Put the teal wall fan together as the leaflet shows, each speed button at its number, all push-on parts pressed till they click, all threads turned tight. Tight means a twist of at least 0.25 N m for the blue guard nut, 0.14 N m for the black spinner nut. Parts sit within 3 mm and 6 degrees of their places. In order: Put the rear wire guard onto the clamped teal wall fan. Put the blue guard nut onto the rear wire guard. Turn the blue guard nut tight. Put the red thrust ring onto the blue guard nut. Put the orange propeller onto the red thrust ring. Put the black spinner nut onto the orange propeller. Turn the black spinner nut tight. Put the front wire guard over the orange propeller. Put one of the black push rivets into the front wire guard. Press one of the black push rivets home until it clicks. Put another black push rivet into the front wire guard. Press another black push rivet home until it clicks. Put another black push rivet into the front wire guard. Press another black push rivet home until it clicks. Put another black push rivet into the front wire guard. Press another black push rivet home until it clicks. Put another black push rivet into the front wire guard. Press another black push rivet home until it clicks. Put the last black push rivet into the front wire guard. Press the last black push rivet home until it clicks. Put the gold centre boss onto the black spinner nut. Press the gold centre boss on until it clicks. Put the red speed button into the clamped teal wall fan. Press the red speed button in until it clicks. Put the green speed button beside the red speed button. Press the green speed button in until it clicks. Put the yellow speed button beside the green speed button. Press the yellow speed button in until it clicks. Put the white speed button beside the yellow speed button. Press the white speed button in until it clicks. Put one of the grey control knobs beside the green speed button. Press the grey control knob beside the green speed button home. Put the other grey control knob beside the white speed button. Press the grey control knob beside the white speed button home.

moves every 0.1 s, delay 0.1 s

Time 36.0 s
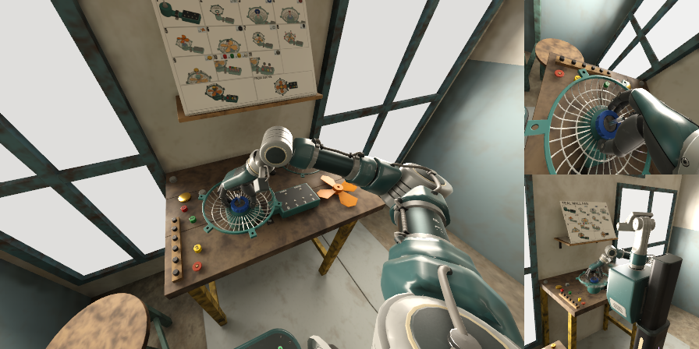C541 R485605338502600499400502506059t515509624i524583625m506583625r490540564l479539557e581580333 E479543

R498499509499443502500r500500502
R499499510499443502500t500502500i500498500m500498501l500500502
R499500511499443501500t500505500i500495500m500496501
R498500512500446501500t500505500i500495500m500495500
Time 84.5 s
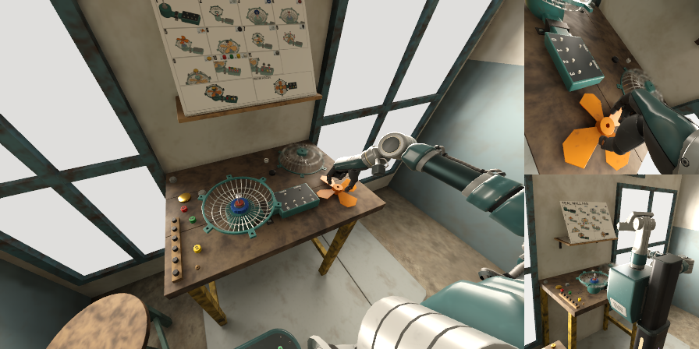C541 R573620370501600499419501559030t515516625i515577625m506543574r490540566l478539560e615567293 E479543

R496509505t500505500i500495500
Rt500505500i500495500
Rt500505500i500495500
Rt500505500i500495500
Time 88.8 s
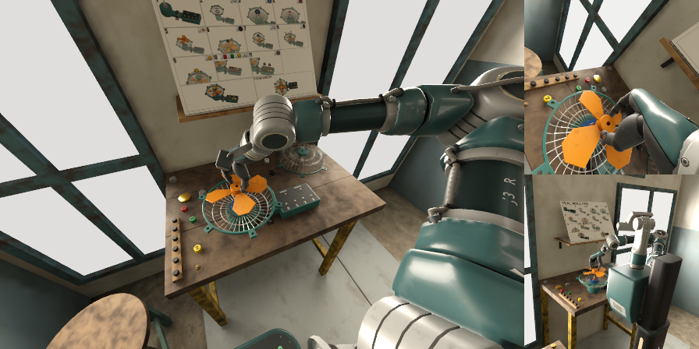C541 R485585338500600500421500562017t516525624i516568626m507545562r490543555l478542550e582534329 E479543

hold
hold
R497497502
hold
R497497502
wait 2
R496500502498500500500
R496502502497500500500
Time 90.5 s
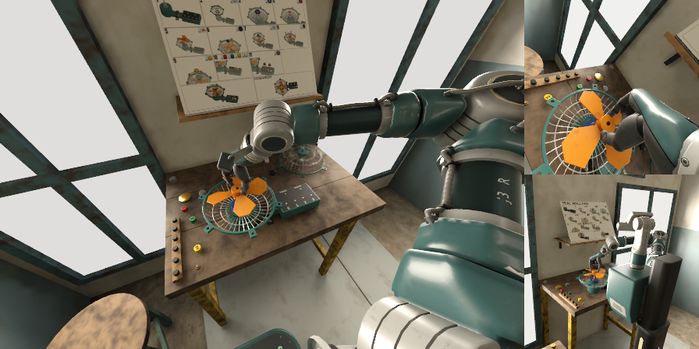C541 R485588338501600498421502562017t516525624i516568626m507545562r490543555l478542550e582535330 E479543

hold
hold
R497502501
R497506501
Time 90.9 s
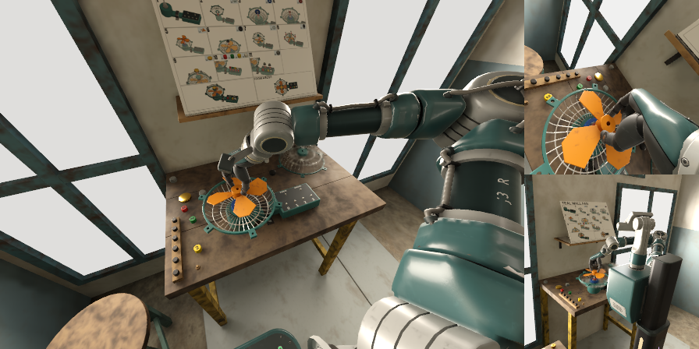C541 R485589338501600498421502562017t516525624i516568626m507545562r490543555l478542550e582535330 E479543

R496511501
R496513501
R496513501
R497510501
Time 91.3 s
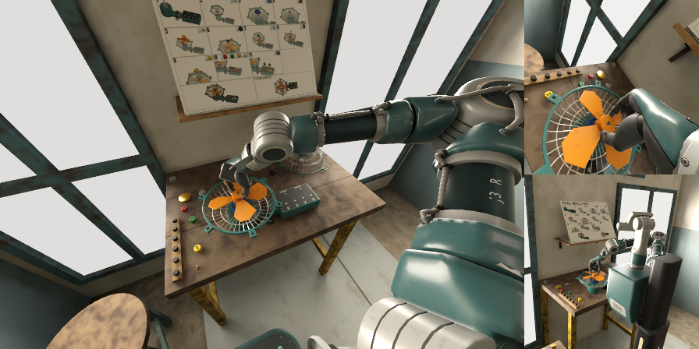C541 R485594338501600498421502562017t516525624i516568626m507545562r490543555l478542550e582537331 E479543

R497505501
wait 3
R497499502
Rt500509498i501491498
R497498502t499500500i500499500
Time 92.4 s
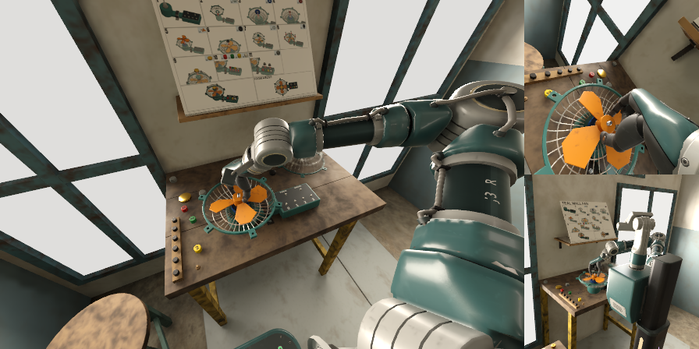C541 R485596338501600498421502562020t516523625i515570626m507545562r490543555l478542550e581538331 E479543

R497482501t500495500i500505500m500499504r500498504l500499503e522486478
R497482501m500499506e521486478
R496487501m500501507r500498507l501498506e520488479
Rt499500500m500500506r500500504l500499503
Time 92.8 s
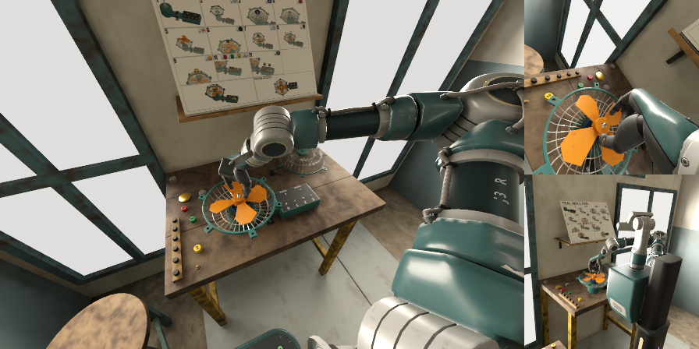C541 R485589338501600498421502562027t516518625i515575626m507544568r490541560l478540554e582535330 E479543

R497497502t499500500m500500505r500500504l501498503
Rm500499504l501499503
Rr500500502
Rt500499500i500501500
Rt500493501i501509501m499501512
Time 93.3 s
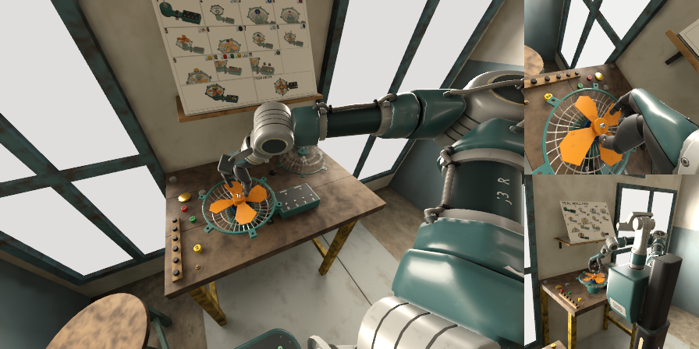C541 R485589338501600498421502562027t515518625i515576626m506543574r490541565l479539559e582535330 E479543

Rt500482501i504519501m498513534
Rt500475499i506522500m499544547r500499501
Rt500478497i506520497m501557535l500500501
Ri505511497m502547514
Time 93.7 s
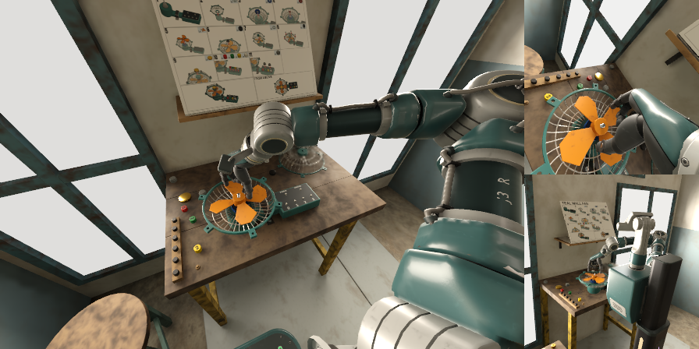C541 R485589338501600498421502562061t515501626i519595627m505558611r490541565l479539559e582535330 E479543

Rm501524501
hold
hold
R502498512499499500500t500506501i500501499m500498500
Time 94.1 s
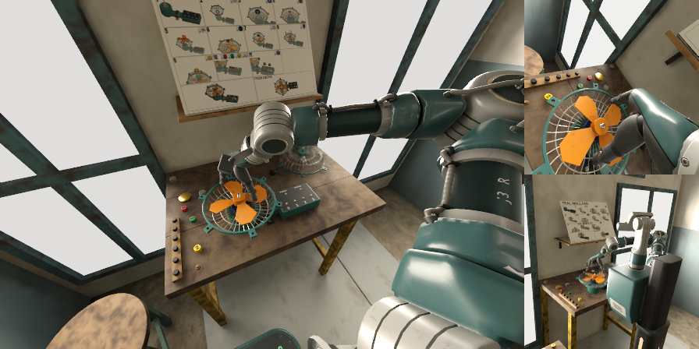C541 R485589338501600498421502562096t515488623i524601626m506606625r490540566l479539560e582535330 E479543

R508499525500497500500t500512501i500496499m500492500
R516501540500494501500t500516501i500492499m500487500
R521505550499492501500t500514500i500492499m500488500
R524511557499491501500t500513500i500490499m500488500
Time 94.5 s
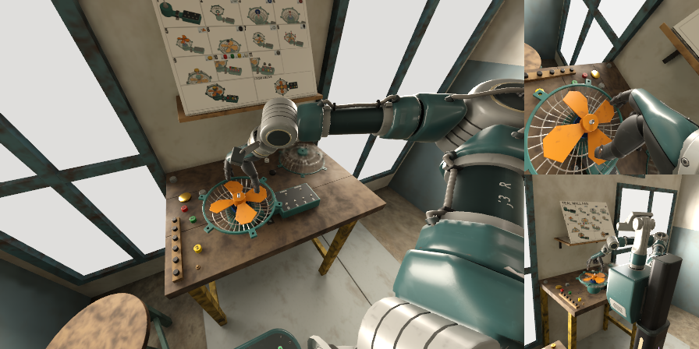C541 R489590347501600499419501558082t515500624i523595626m506598625r490540566l479539560e585538329 E479543

R525518561499491500500t500514500i500487500m500488500
R526525562500491500500t500507500i500487500m500488500
R528530563501492500500t500504500i500494500m500489500e526514481
R530534564501493500500t500502500i500495500m500495500
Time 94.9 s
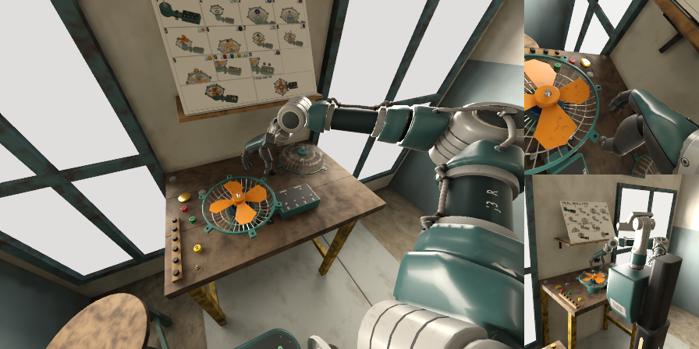C541 R499597369500600498412501548051t515515624i523581625m506582625r490540566l479539560e587546330 E479543

R531536565501494499500t500499500i500499500m501500500
R531534563501496499500t500505500i500497500m500499500r500500499l500500499
R531529559502498499500t500501500m500498500r500500501l500501500
R527521549t500503500r499500500
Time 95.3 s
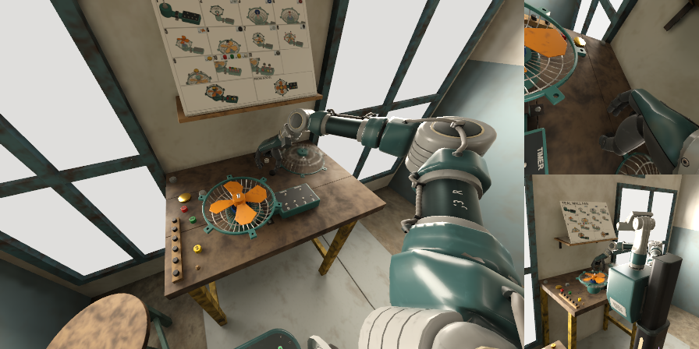C541 R508612388501600498407501536046t515517624i523577625m506578625r490540566l479539559e581554335 E479543

R523515538t501510499i500495500m500495499r500500498l500500498
R519506529502504499500t500499500i501500500m500499500r501500500l500499500
Rt500497500i500501500m500501500r500500501
R515499520
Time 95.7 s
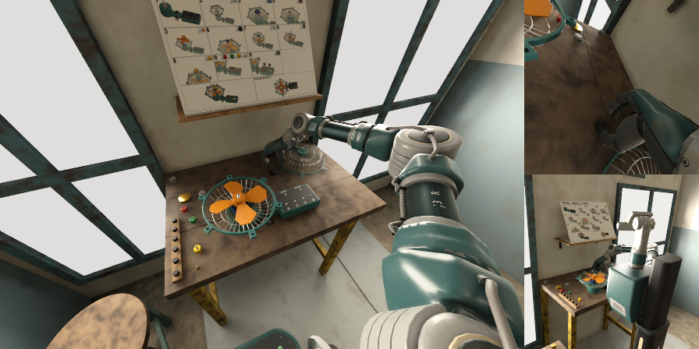C541 R512619397500600499406501533035t516523624i524573625m506573625r490540565l478539558e577559337 E479543

hold
R514500519
R514503519
R514507519500504498500
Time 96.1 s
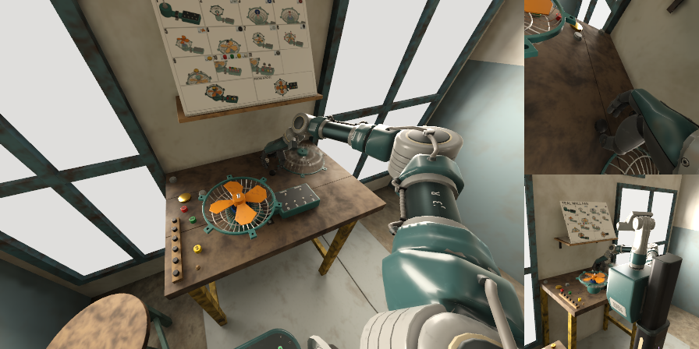C541 R513619397500600500406500533042t515518624i523575625m506575625r490540566l478538559e577559337 E479543

R514512519500503498500
R514514520t500503500i500498500m500498500e535489476
R515512520t500505500i500496500m500496500e536487476
R515508520i500496500m500496500
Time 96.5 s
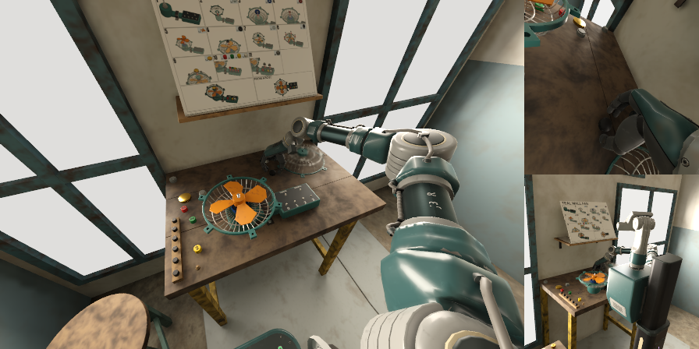C541 R513624397501600499405501532040t515520624i523574625m506574625r490540566l478538559e576561338 E479543

Rt500504500i500496500m500496500
Rt500503500i500496500m500496500
Rt500504500i500496500m500496500
Rt500504500i500496500m500496500
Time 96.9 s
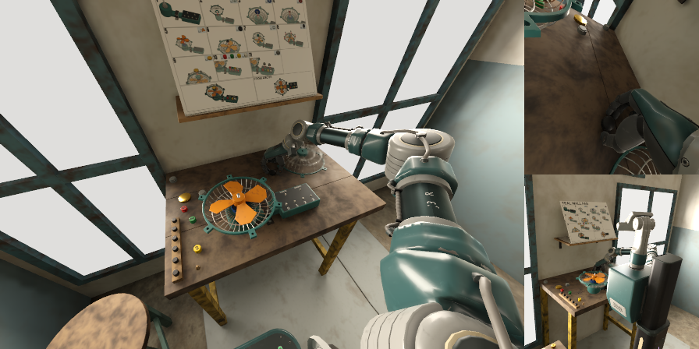C541 R513625397501600499405501532031t515523624i523569625m506569625r490540566l478538559e576561338 E479543

Rt500504500i500496500m500496500
Rt500504500i500496500m500496500
Rt500505500i500496500m500496500
Rt500501500i500495500m500496500
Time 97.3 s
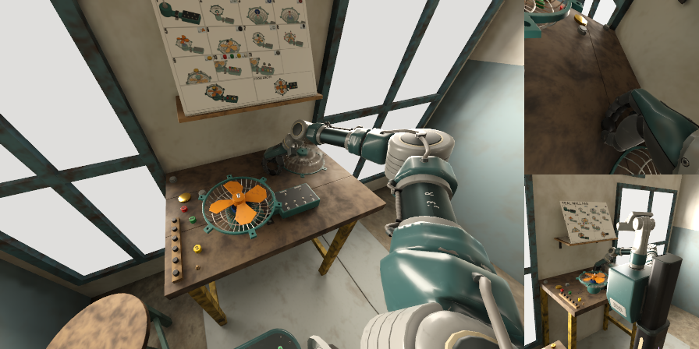C541 R513625397501600499405501531024t515526625i523565625m506565625r490540566l478538559e576561338 E479543

Rt500505499i500499500m500499500
Rt501512497i499497498m500497498r500500498l501501498
Rt502519495i499494498m500495497r500500497
Rt502518495i499492498m500493497r500500497l501501497
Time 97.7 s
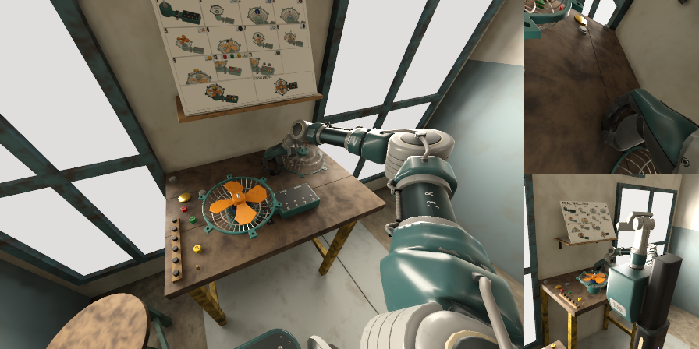C541 R513625397501600499405501531022t515527625i524563625m506563625r490540566l479539559e576561338 E479543

Ri499491497m500492497r500500497
Rr500500497l501500498
Rr500500497l500500498
R515499521r500500497l500500498
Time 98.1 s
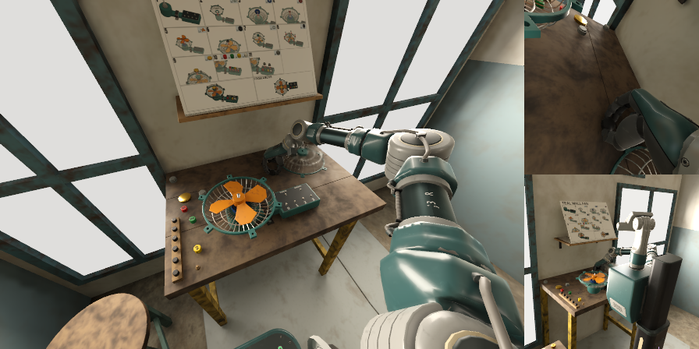C541 R513625397501600499405501532020t515528624i524563625m506563625r490540562l479540556e576561338 E479543

R515492520
R514484519501504499500r500501497l500501498
R512476512502501500500
R508474503502496501500
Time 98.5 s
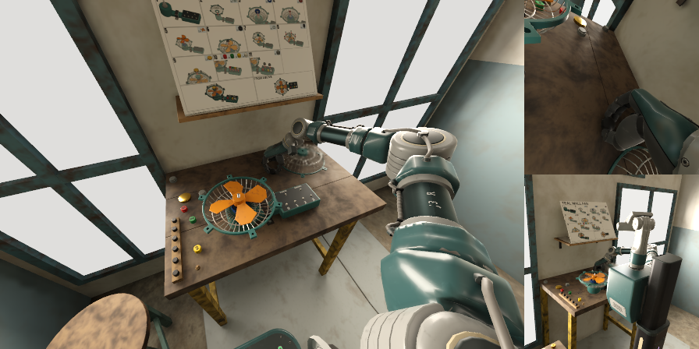C541 R513623397501600499405501531020t515528624i524563625m506563625r490540559l479540553e577560338 E479543

R503473489503489502500r500501499l500501498
R497473478503483503500
R494470473503478502500e545485465
R491467473503475501500r500501499e538483469
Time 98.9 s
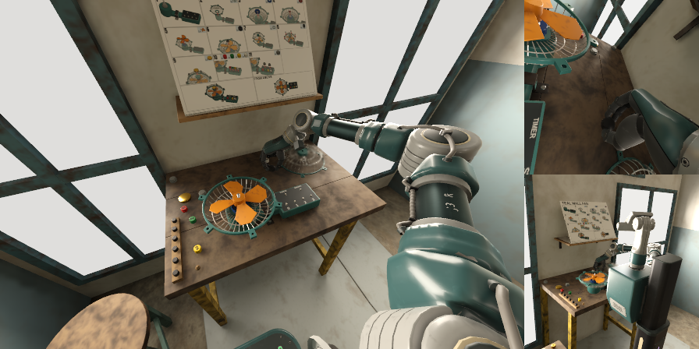C541 R510611386497600503401496511020t515528624i524563625m507563625r490542557l478542551e583556334 E479543

R487464474502473500500e530482475
R485464475501473498500e524481479
R484466475500472497500
R483470473500471497500
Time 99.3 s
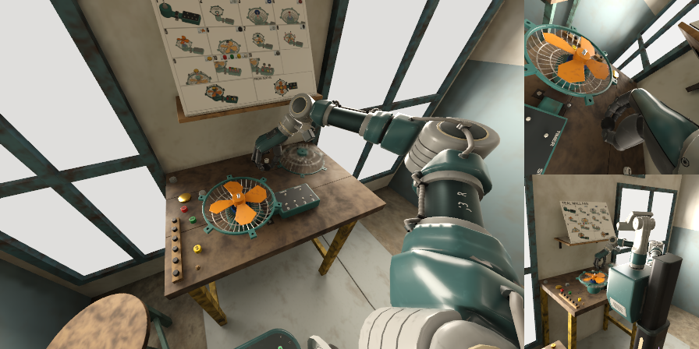C541 R505598374495600505403497476020t515528624i524563625m507563625r490542556l478542551e582553334 E479543

R481474471499470498500
R480477471499470498500e510481490
R478481471499470497500
R477484471499470497500
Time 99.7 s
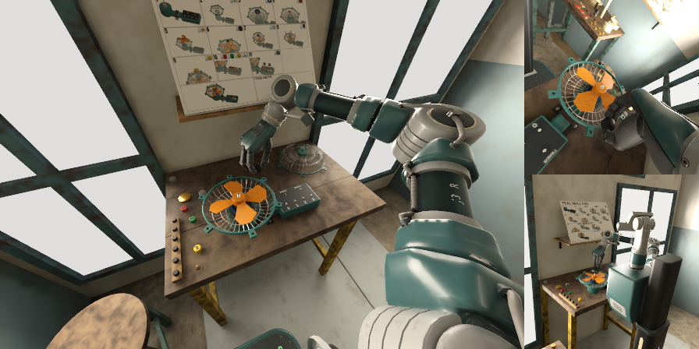C541 R496587356497600504426501433020t515528624i524563625m507563625r490542556l478542551e572547339 E479543

R477487473498470498500
R477490476497471499500e497482497
R480496483498477499500
R484503490498484499500
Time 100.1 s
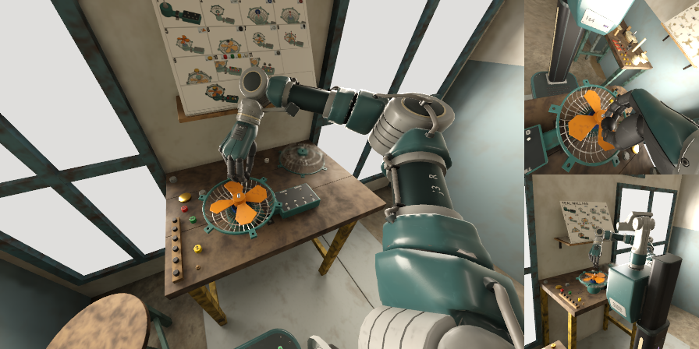C541 R488583341499600501462501408020t515528624i524563625m507563625r490542556l478542551e560544343 E479543

R490510499499492500500
R493514506
R495510510
R495502510499502501500
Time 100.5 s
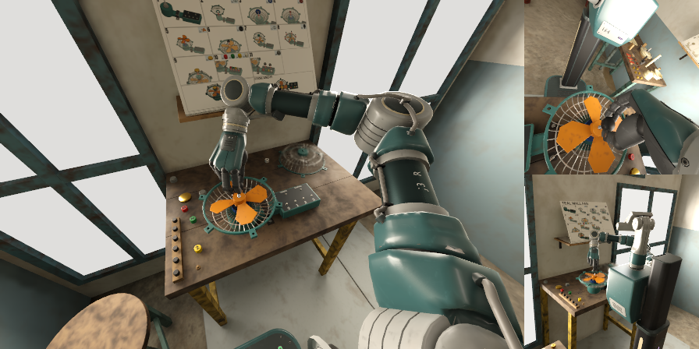C541 R486588337500600501474501403020t515528624i524563625m507563625r490542556l478542551e558547344 E479543

hold
hold
R496498511500503500500
hold
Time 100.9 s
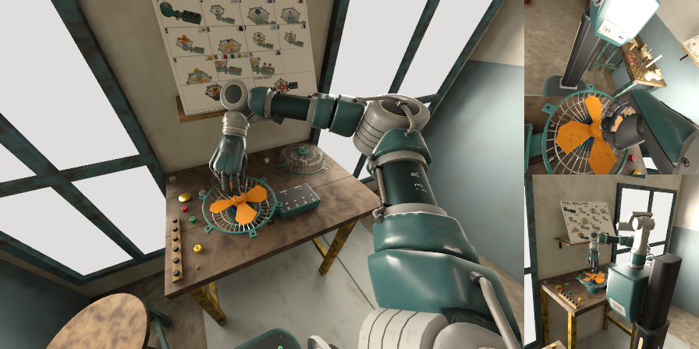C541 R486588337500600500474500403020t515528624i524563625m507563625r490542556l478542551e558547344 E479543

R496499512
R496500512
R497502512
R497502512
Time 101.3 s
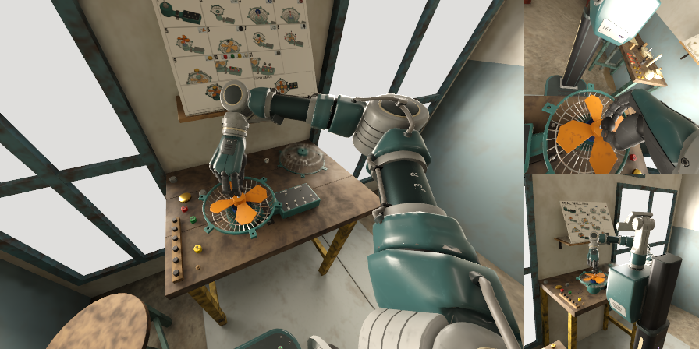C541 R486589337500600500474501403020t515528624i524563625m507563625r490542556l478542551e558547344 E479543

R496501512
R496499512
hold
hold
hold
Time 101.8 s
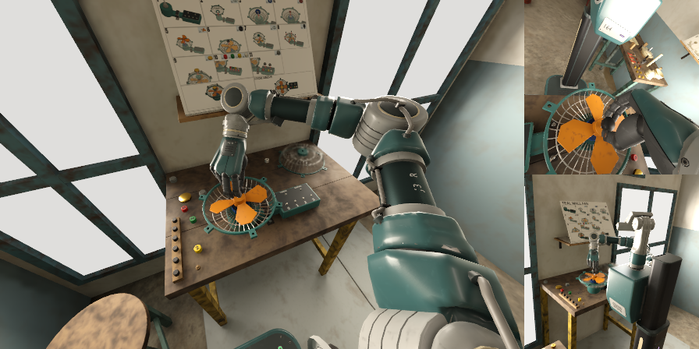C541 R486590337500600500474500403020t515528624i524563625m507563625r490542556l478542551e558548344 E479543

Rt503517495r499501500
R497499511
R498500510
hold
hold
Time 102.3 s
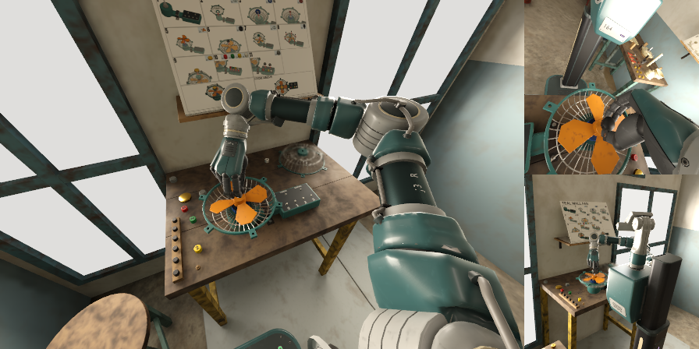C541 R486590337500600500474500403019t516529624i524563625m506563625r489543556l478542551e558548344 E479543

hold
R494498511
R493498512
R494498512
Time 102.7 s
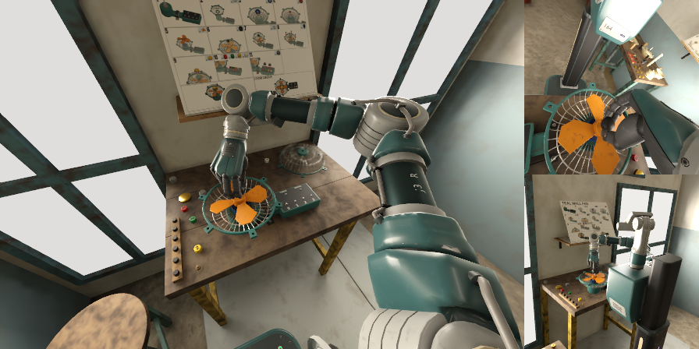C541 R485590337500600500474500403019t516529624i524563625m506563625r489543556l478542551e558548344 E479543

hold
hold
R497500511
R497503511t501516495
R497505512e529487488
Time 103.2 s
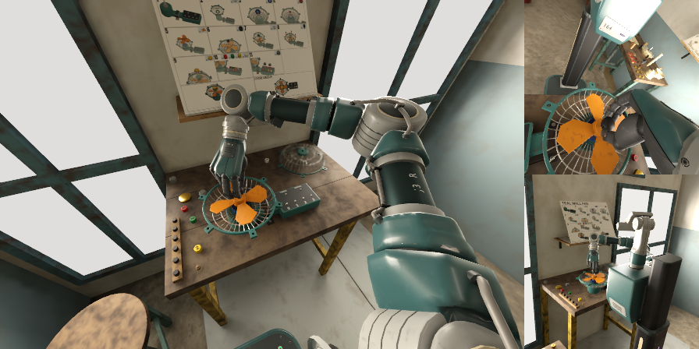C541 R486591337500600500474501403019t516529624i524563625m506563625r489543556l478542551e558549344 E479543

R497504512
R496502512
hold
hold
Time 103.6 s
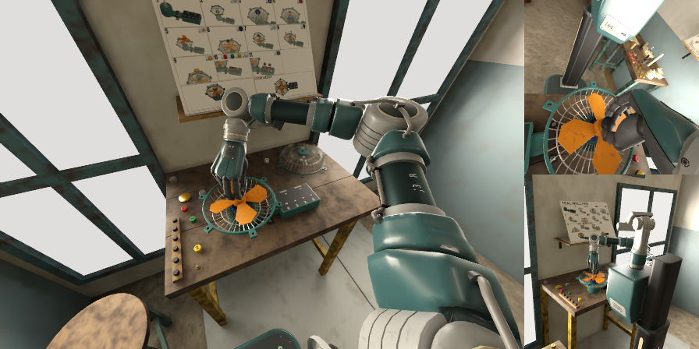C541 R486592337500600500475500403019t516528624i524563625m506562624r489543556l478542551e558548344 E479543

R496499512
R496497512
R496495512
R496494512
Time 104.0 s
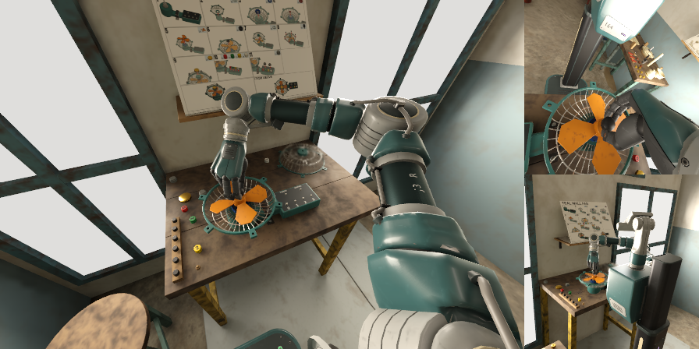C541 R486591337500600500475500403019t516528624i524563625m506562625r489543556l478542551e558548344 E479543

R496494512
hold
hold
Rt500516495
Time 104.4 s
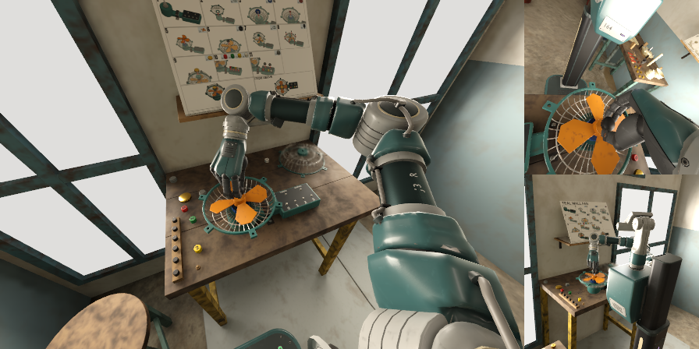C541 R486591337500600500474500403019t516528624i524563625m506562625r489543556l478542551e558548344 E479543

hold
R496498511
R495498511500503500500
hold
